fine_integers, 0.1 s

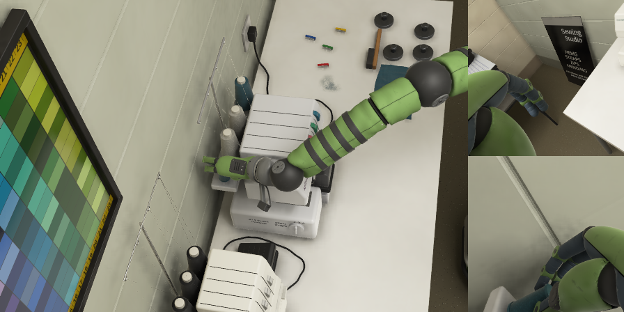R 762 -723 234, -22 -56 -80, 50 -77 40, 30, tips 16 21 147, 23 66 144, 6 65 144. L 660 -18 470, 0 0 -100, -100 0 0, 118, tips 15 27 141, 23 -110 144, 6 -110 144. Camera 1363 95 1751, -35 -45 -82, -65 75 -13
76246,-72331,23380,25027,5952,-4958,2957,1569,2080,14723,2329,6596,14391,574,6477,14386,66000,-1831,46977,22218,-22208,-43,11810,1511,2746,14094,2315,-11017,14384,611,-11026,14370

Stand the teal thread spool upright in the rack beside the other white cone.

75970,-72304,22786,25036,5946,-4964,1455,1616,3015,14737,2235,5867,14201,585,6029,14182,66011,-1848,46972,22219,-22208,-19,11810,1511,2746,14094,2315,-11017,14383,611,-11026,14370
